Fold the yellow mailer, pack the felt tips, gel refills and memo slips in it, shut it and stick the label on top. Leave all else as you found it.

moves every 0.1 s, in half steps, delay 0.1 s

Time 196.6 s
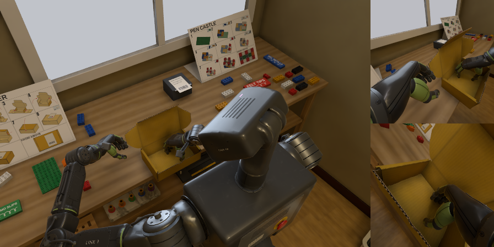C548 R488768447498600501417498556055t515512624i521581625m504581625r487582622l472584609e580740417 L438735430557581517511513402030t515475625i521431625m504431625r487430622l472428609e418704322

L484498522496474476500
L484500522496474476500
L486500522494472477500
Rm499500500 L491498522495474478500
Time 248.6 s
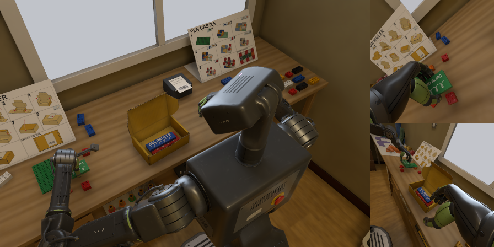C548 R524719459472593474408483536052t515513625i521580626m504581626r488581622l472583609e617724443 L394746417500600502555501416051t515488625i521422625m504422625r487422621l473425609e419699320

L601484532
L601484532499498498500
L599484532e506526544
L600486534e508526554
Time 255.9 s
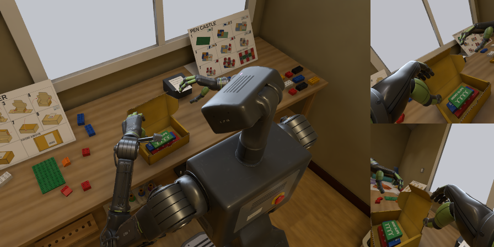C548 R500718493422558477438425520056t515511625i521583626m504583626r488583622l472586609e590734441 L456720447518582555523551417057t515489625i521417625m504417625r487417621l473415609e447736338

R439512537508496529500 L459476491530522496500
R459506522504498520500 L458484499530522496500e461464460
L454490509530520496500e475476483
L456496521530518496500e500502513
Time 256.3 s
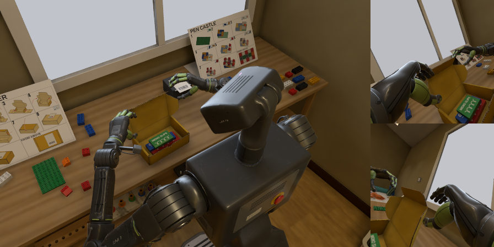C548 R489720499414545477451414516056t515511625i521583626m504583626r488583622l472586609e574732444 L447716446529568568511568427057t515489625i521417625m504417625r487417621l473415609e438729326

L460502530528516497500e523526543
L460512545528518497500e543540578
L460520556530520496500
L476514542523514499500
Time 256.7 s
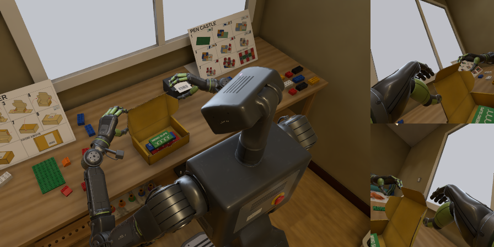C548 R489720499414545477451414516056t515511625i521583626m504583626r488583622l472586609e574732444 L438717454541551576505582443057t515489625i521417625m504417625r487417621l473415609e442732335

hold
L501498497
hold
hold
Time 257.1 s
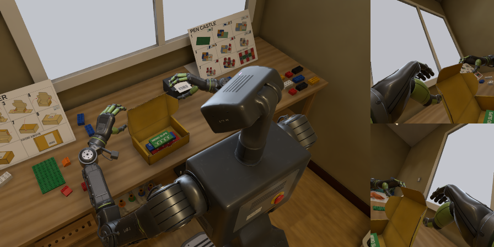C548 R489720499414545477451414516056t515511625i521583626m504583626r488583622l472586609e574732444 L436718458544545578503586449057t515489625i521417625m504417625r487417621l473415609e446735344

hold
L503498501
L503498503
hold
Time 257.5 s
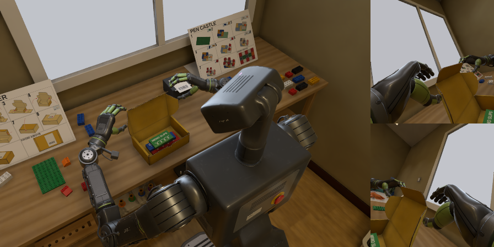C548 R489720499414545477451414516056t515511625i521583626m504583626r488583622l472586609e574732444 L436718458544546578503586448057t515489625i521417625m504417625r487417621l473415609e446735344

hold
L501498497
hold
R494498494t500498500i500501500m500502500r500502500l500501500 L507498502502500499500t500502500i500498500m500498500r500498500l500498500
R480500485501500502500 L520498515501500497500
R469500477499500503500t500498500i500502500 L532500525501498497500i500498500
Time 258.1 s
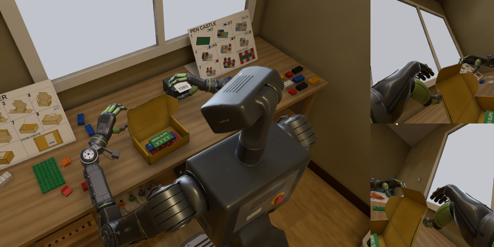C548 R488720498414545477451414516058t515511625i521583626m504584626r488584622l472586609e574732444 L437718459544545578503586449059t515490625i521416625m504416625r487416621l472413609e447735345

R464500474l500501500e492506490 L537500528
R468500473501500502500t500501500i500500499m500499500r500498500l500499500e501504496 L535502524503500501500t500498500i500501500m500501500r500501500l500502500
R480502479504500501500t501507499i500496499m500497499 L528502514503502503500t501492500i500504500m500502500
R492504484506498500500t501512499i500494500m500496499r500496500l500496500 L518504504502502506500t501487499i500507499m500504499r500504500l500504500
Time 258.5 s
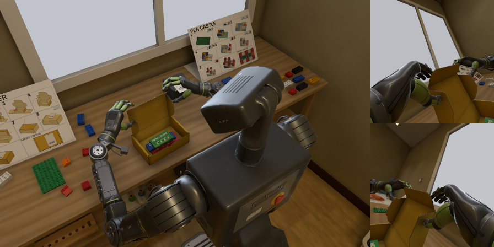C548 R481721493413544477452414516060t514509625i521584625m504584626r488584622l472586609e572734442 L444719465544544578503586450060t514491625i521416625m504416625r487415621l473414609e450737349

R500504487509496501500t502518498i500491500m501494499 L511504496503504508500t502483498i500509499m500505499
R506502487509496503500t501513499r500493500l500493500 L509504491505504509500t502484498i500508500m500505500r500506500l500505500
R511504484510498505500t501510499i500494500m500496500 L512504485508504510500t501488498i500509500m500506500r500506500l500505500
R516506478513498508500t501505499 L518506479510502511500m500505500r500507500l500506500
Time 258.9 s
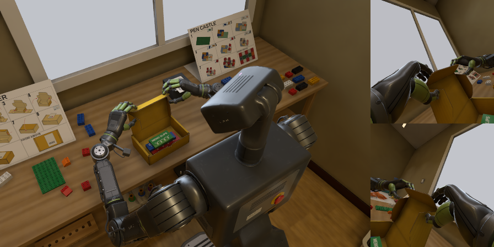C548 R481722491413545478453412509039t515524624i521576625m504578624r488579622l473580609e573734441 L446720464543544579497588452038t516475623i521423625m504421625r487421621l473419609e451737349

R522510470516498511500t501499500i500499500m500500501r500499500l500500501 L524508471515502512500t500501501i500503500m500502500r500503500l500502500
R526512464515498512500t501493501i500502500r500501500l500501500e525520473 L528514465516502511500t500508501i500498500m500499500r500499500l500499500
R528516463514500510500t500491501i500503500r500502500l500501500 L530516463514500510500t500512502i500496500m500498501r500497500l500497500
R526520464512502511500t500492501r500501500 L528520465513498508500t500510501l500498500
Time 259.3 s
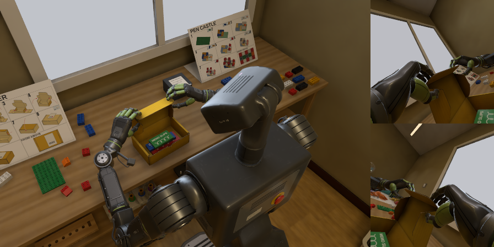C548 R486724485410540482459409499040t515522624i521576625m504577625r488577622l473579609e576738436 L451723458540540582489591461038t515477624i521424625m504424625r487424622l473422609e457741345

R525524466510502511500t500495501e523518469 L527522468513500508500t500507501m500499500
R523528467512500511500t501496501i500499500e530512475 L526526470513500508500t500504500
R522532470512500511500t501498500e521512474 L525530473513500508500i500501500
R520534472509500509500 L521530474513500506500
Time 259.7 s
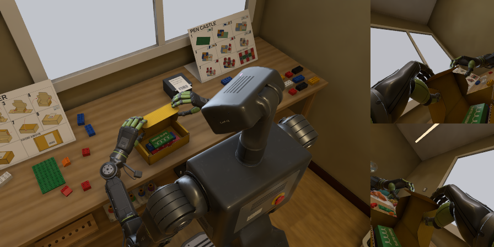C548 R491729478407534486467406491050t514514625i521579626m504579626r488578622l473579609e582742429 L456728451537534587483594470049t514486624i521422625m504422625r487422622l473420609e465745339

R517534475511500503500i500499500m500499500r500499500l500499500 L511528475510500505500t501497500i500501500l500505500
R515530480515500493500t501501500l500497500 L499520477508500504500t501491500i500503500m500502500
R513524487517500482500r500498500l500499500 L480506477r500501500
R512518492518500473500i500501500m500498499r500498500l500502500 L466496475t501492499i500503500m500503500e479494482
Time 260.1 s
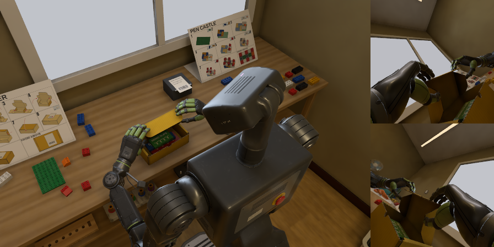C548 R495734473407534490468407481051t514514624i521579626m504582626r488582622l473578609e585744424 L458732445535529589479595477044t515482624i521424625m504422625r487421622l472425609e472747336

R511514494520500470500l500504500 L461490473t501495499i500503500r500501500l500495500
R507508496517500475500 L469490477t500505500i500498500m500499500r500501500
R504506499508500485500m500496500l500502500 Lm500499500
Rr500498499 L497498497l500499500
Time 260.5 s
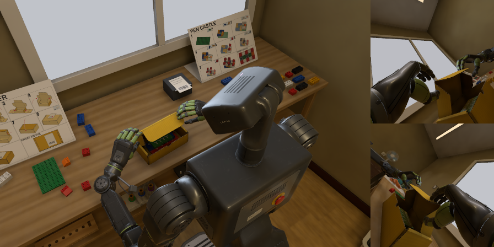C548 R498737472414550496453417469052t515514625i521580626m504583625r488581622l473581609e592743426 L451731440535529589480595477040t515479624i521425625m504423625r487422622l472421609e468746333

R499504503m500495500r500498499
Rm499494500r500497499
R500500500500500500500
Rm499493499
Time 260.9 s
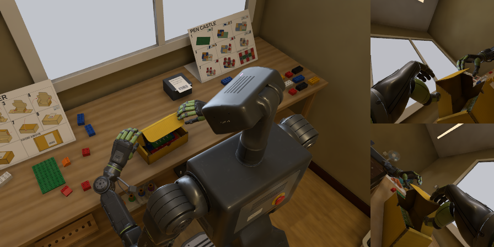C548 R498737472414551496453418469051t515515625i521580626m504582626r488580621l473582609e593743426 L451731440535529589480595477045t515483624i521423625m504423625r487422622l472420609e467746333

Rm500493499
Rr500500501
Rr500501501
R499502504m501493499
R498506507498502494500 L499496498
R498508507
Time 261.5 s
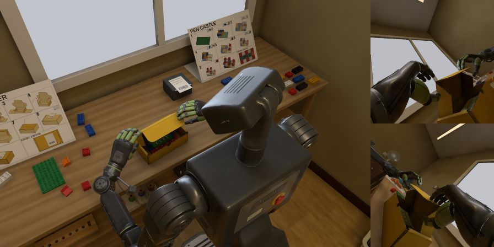C548 R498736472414550495453417469051t515515625i521580626m504581626r488580622l473582609e593743426 L451731440535529589480595477045t515483624i521423625m504423625r487422622l472420609e467746333

R497506505 L500498500
Rm500494499
Rm500495499
hold
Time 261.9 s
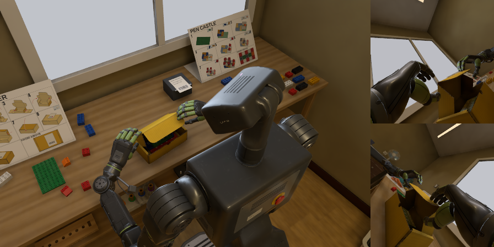C548 R497737472415552496452418470049t515515625i521580626m504578625r488580622l473582609e593742427 L450731440535529589480595477045t515483624i521423625m504423625r487422622l472420609e467746333

L503494501492498501500
Rm499496499 L508486504477496501500
L512480504467494503500
L512478504465494501500
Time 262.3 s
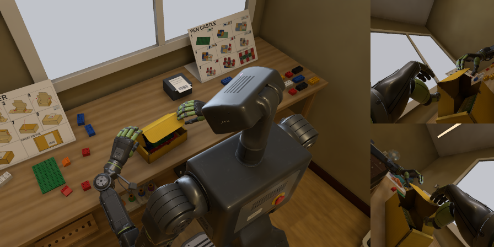C548 R497737472415552496452418470049t515515625i521580626m504578625r488580622l473582609e593743427 L451729441534539586479592466045t515483624i521423625m504423625r487422622l472420609e465745330

Rm500497499 L512478504465494501500
L513478506465492503500
L513478506465492503500
L513478506465494501500
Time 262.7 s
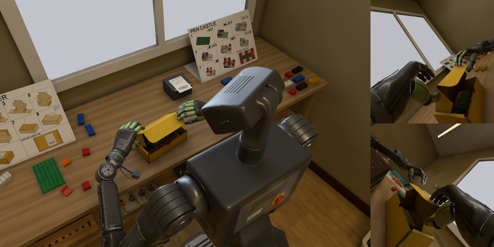C548 R497738472415552496452418470049t515515625i521580626m504578625r488580622l473582609e593743427 L454726442528561574480579442045t515483624i521423625m504423625r487422622l472420609e450737324

Rm500497500 L513478506465494501500e434448516
L511480507465492501500e451460529
Rm500498500 L511480509465492501500
L511480509465492501500
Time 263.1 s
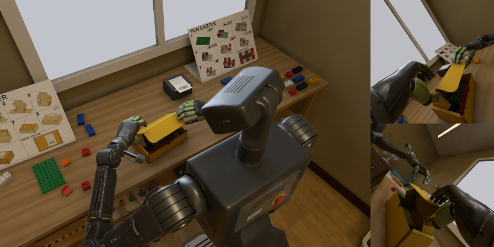C548 R497737472415552496452418470050t515515625i521580626m504579625r488580622l473582609e593742427 L456723443524579556482561422045t515483624i521423625m504423625r487422622l472420609e436727326

Rm500498500 L509480509465492501500
L509482509463492502500
L511482509463494502500
Rm500498501 L511480509465494503500
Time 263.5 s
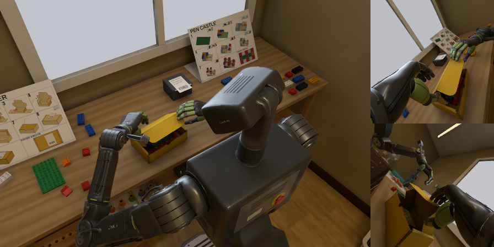C548 R497738472415552496452418470050t515515625i521580626m504579625r488580622l473582609e593742427 L458719445521592534487537408045t515483624i521423625m504423625r487422622l472420609e431722339

L511480509465492503500
R501500502 L511480509463492502500
L514488510475488502500
L520498510499480503500
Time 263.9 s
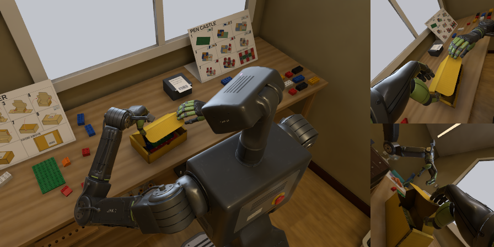C548 R497738473415552496452418470050t515515625i521580626m504580626r488580622l473582609e593742427 L460716446518598510492512401045t515483624i521423625m504423625r487422622l472420609e429715355

Rm500497499 L524506509514474504500
L526508508518472504500
L527508510520472504500
L527508510520474504500
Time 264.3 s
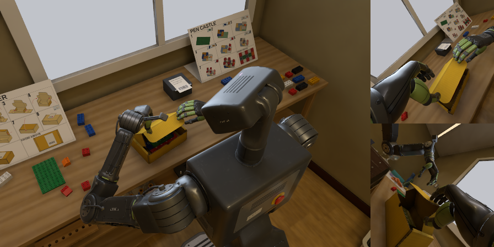C548 R497738473415552496451418470050t515515625i521580626m504580626r488580622l473582609e593742427 L465718449513597522511520403045t515483624i521423625m504423625r487422622l472420609e432717358

R500500500499500498500 L527508510520474502500
L528508509518472503500
Rm500496499 L527510510518470504500
L525510511518472504500
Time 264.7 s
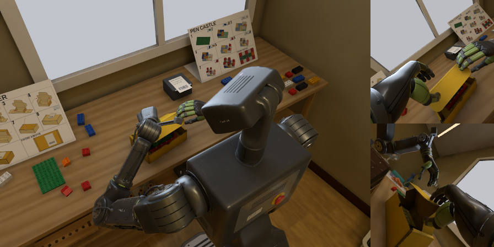C548 R497738473415552496451418470050t515515625i521580626m504580625r488580622l473582609e593742427 L470720452505593537530534411045t515483624i521423625m504423625r487422622l472420609e439725358

L527508510520472502500
L527508512520472502500
L527510512518472504500
L525510511518470504500e551524515
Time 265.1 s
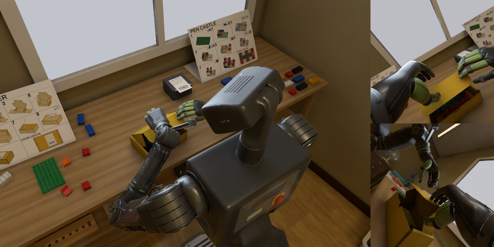C548 R497738473415552496451418470050t515515625i521580626m504580625r488580622l473582609e593742427 L475722455494587549546546424045t515483624i521423625m504423625r487422622l472420609e450733360

L518514511514478504500
L504522511507490502500
R497494505 L494522506
R490482514 L496512501
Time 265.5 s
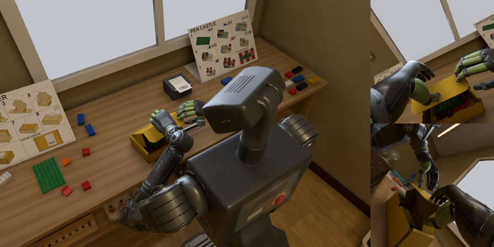C548 R497738473415552495451418470050t515515625i521580626m504580625r488580622l473582609e593742427 L477726458485582555555553435045t515483624i521423625m504423625r487422622l472420609e458737362

R481470525504498492500t500492500i500507500m500505500r500508500l500505500
R475458538512494479500m500509501
R466460543515492470500 L499498498
R456470538516492467500m500504500
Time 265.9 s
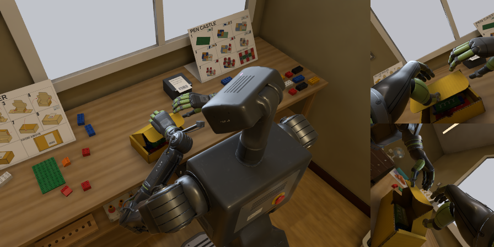C548 R493732480421561496444425464062t515508625i521586626m504584625r488587622l473587609e590738436 L477727458485583555555553435045t515483624i521423625m504423625r487422622l472420609e458737361

R444486527516494467500
R435500520518496466500
R428514511518496466500
R425524508517496469500
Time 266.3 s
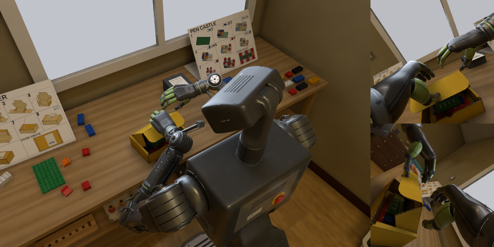C548 R481731486438579501430446453065t515507625i521586626m504587625r488588622l473587609e580727451 L477727458485583555555553435045t515483624i521423625m504423625r487422622l472420609e458737361

R423534504517496469500
R427546501516496467500
R430556498516498467500
R434564497518500466500
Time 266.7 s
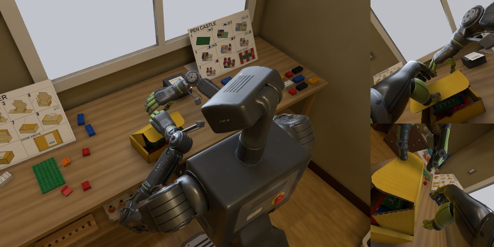C548 R466741488459591510422471445065t515507625i521587626m504587625r488588622l473587609e564717456 L477727458485583555555553435045t515483624i521423625m504423625r487422622l472420609e458737361

R438570497518500466500 Lt500501501
R444576497517500469500
R462564494513500477500
R493532485508500487500 Lt499501500
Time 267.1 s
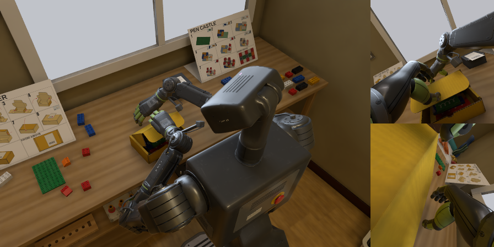C548 R454757488482596521418497443065t515507625i521587626m504587625r488588622l473587609e545708454 L477727458485583555555553435045t516483625i521423625m504423625r487422622l472420609e458737361

R511506482503500497500
hold
hold
R501498497
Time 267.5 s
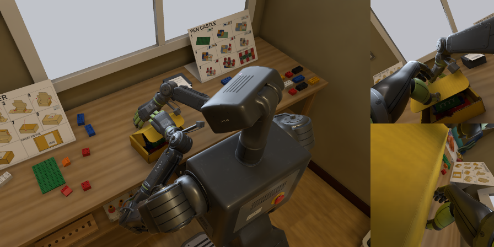C548 R455759486485596523418501443065t515507625i521587626m504587625r488588622l473587609e544709453 L477727458485583555555553435045t515483625i521423625m504423625r487422622l472420609e458737361

Lt500501499
hold
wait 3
R501498496
hold
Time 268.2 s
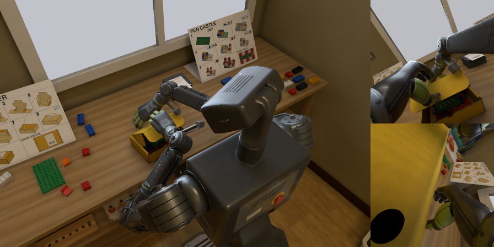C548 R455759486485596523418501443065t515507625i521587626m504587625r488588622l473587609e544709453 L477727458486583555555553435046t515483624i521423625m504423625r487422622l472420609e458737361

Lt499501501
hold
hold
L494508502506498504500
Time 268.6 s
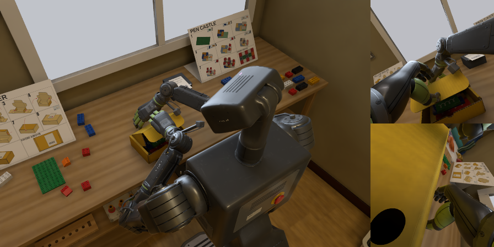C548 R455759486485596523418501443065t515507624i521587626m504587625r488588622l473587609e544709453 L477727458486582555555553435045t515483624i521423625m504423625r487422622l472420609e458737361

L487518504511498509500
L484524508512498511500
L485526511512500511500
L488526515511500509500
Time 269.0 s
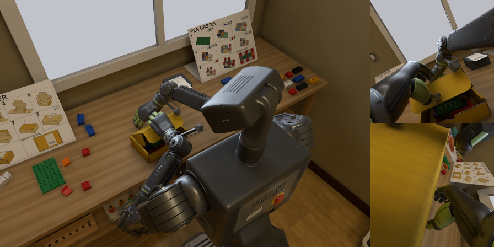C548 R455759486485596523418501443065t514507624i521587626m504587625r488588622l473587609e544709453 L475730460481578559553559439047t515485625i521423625m504423625r487422622l472420609e457738357

L488526515509500508500t499499499
Rt501501500 L491526509507500508500
Rt502501500 L497528503506500506500
L503530497506500504500t499499500e501504485
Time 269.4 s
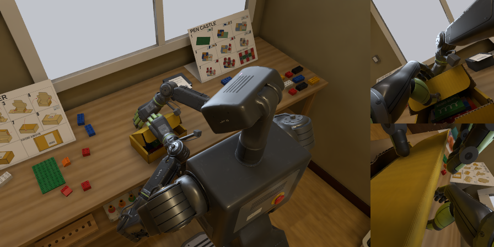C548 R455759486485596523418501443065t514507624i521587626m504587625r488588622l473587609e544709453 L472735463476573564549566443046t515484624i521423625m504423625r487422622l472420609e457739354

L508530491506500504500e503506484
L509532489e505508484
L509532489e508506485
R502496499 L506520494
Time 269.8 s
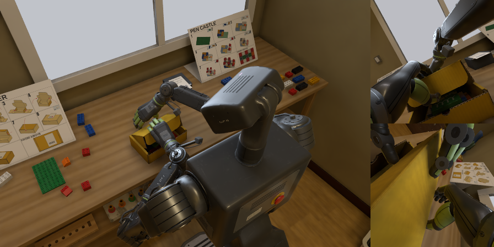C548 R455759486485596523418501443065t515507624i521587626m504587625r488588622l473587609e544709453 L473741461474570567547569445047t515484624i521423625m504422625r487422622l472420609e458741351

Lt499498500
L500504500r500501500
L500502500t500497500
Rt502500500 Lt500496500i500501500m500502500
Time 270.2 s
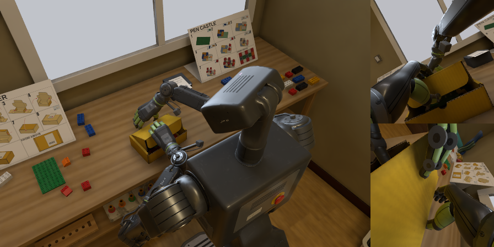C548 R455759486485596523418501443064t515507624i521587626m504587625r488588622l473587609e544709453 L474744461474570567547570445048t514485624i521422625m504422625r487422622l472420609e459741349

hold
L499502503487496494500r500502500
Rt501499500 L497504505475494487500t500495500
L497504505469494483500m500503500
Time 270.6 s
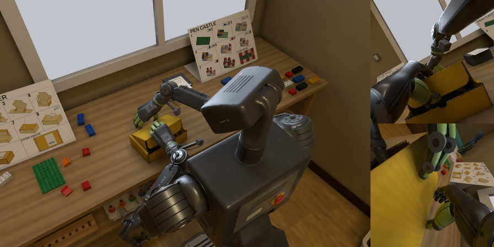C548 R455759486485596523418501443064t515507624i521587626m504587625r488588622l473587609e544709453 L474744461475574562550565442048t515485624i521422625m504422625r487422622l472420609e459741350

L497504505468496481500
L499506503470498478500t500494500i500501500
L500508500472498478500e497488535
L504508494475500481500e498492526
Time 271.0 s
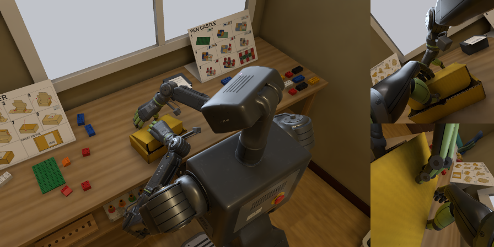C548 R455759486485596523418501443065t515507624i521587626m504587625r488588622l473587609e544709453 L474746461486589544559543432047t515485625i521423625m504422625r487423622l472420609e461740357

L510510486480500484500m499503500e503496514
L515514482482500485500t501493499i500499500m499504499r500499500e506500506
L515516482485500488500m499506499
Rt499500500 L515518482489500491500t500502500
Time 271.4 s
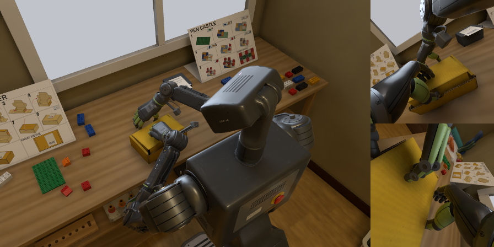C548 R455759486485596523418501443065t516507624i521587626m504587625r488588622l473587609e544709453 L476748458496595530563526427042t515479624i521423625m503421625r487423622l472420609e461739361

L512520485491500492500t500504500m500505499
L508512491t500505500
L503504497m501503500
L502500499499500498500
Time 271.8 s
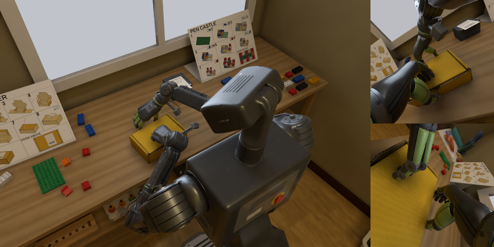C548 R455759486485596523418501443065t515507624i521587626m504587625r488588622l473587609e544709453 L478752456500597526564520425044t515483624i521423625m503425625r487422622l472420609e462740360

Lm501501500
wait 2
Lm500499501
Re489508487
Re482514478 Lm500498501
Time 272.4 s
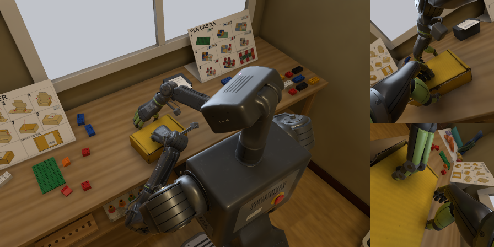C548 R455759486485596523418501443065t515507624i521587626m504587625r488588622l473587609e544709453 L478752456501597526564519425045t515484624i521423625m504426625r487422622l472420609e462740360

Re482514477
Re482510478 Lm500497501
Re483508480
R502498499 Lm500497501
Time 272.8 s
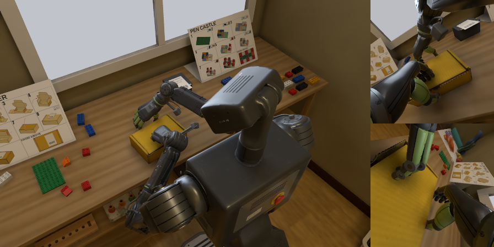C548 R455759486485596523418500443065t515507624i521587626m504587625r488588622l473587609e541712448 L478752456501597526564519425045t515484624i521423625m504425625r487422622l472420609e462740360

Lm500496501
hold
hold
R494488506 L503472495
R489478518501502502500t500506500i500495500m500494500r500494500l500495500 L502446487500502500500
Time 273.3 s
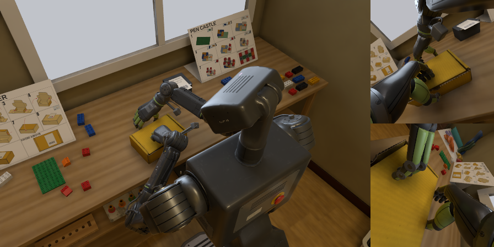C548 R455759486485596523418501443065t515507624i521587626m504587625r488588622l473587609e540713447 L478752456501597526564519425046t515484624i521423625m504423625r487422622l472420609e462740360

R504476537499512511500t500512500i500489500m500488500r500488500l500488500e516484524 L489450466500514500500m500500499
R525480551500524519500t500512500i500488500m500488500r500488500l500488500e552520525 L470474442498528501500m500501499
R541482554500528525500t500511500i500488500m500488500r500488500l500489500e566542514 L463490428497534503500m500502499
R544482549501528527500t500510500i500494500m500495500r500494500l500495500 L462494424497534503500m500501500
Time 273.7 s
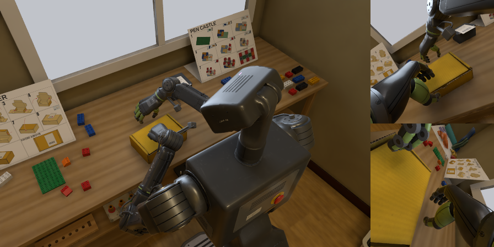C548 R456755494481595525413495451045t515516624i521577626m504576625r488577622l473576609e543711451 L475744449503597525556519419047t515484624i521423625m504422625r487422622l472420609e456738356

R544482544500530525500t500502500i500494500m500495500r500494500l500496500 L461496420498534501500
R545484540500530525500t500503500m500496500 L460498418498536501500
R547484539500530525500m500499500e563538494 L460500418496536501500
R548486537500530525500t501508498i500496499m500498499e570530500 L460504418496534499500
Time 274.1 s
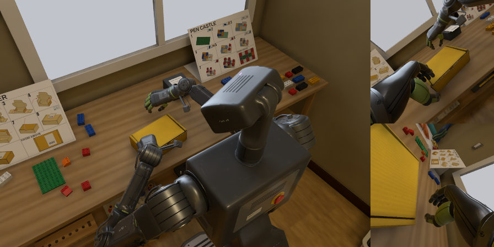C548 R464751504468590530407477470031t515523624i521569626m504569625r488569622l473570609e556721450 L467743432508597522533518407046t515484624i521423625m504423625r487422622l472420609e441732335

R549488532498528526500t500503500i500498500m500499500e563530492 L460506417497534499500
R547490528499528528500t501507499i500496499m500497500e556530484 L459504415497536499500
R547490527501528527500t500498501i500502501m500500501e549530477 L457504415496536499500
R547492528500528525500i500502500 L454504420496534499500
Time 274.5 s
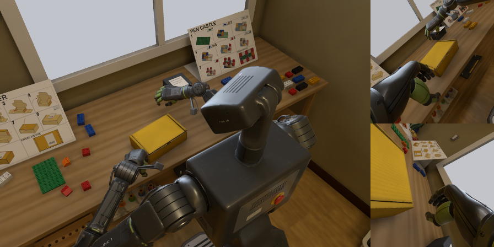C548 R474749511459583537409459491022t515529624i521565625m504567625r488568622l473570609e570728448 L458744414512598517507517402046t515484624i521423625m504423625r487422622l472420609e429712310

R544494525499528523500m500501500 L453502427496532499500
R542496524499526523500 L451500434497530499500
R541498522499526523500 L464498455499520498500
R543500522498528526500 L485498482500508500500
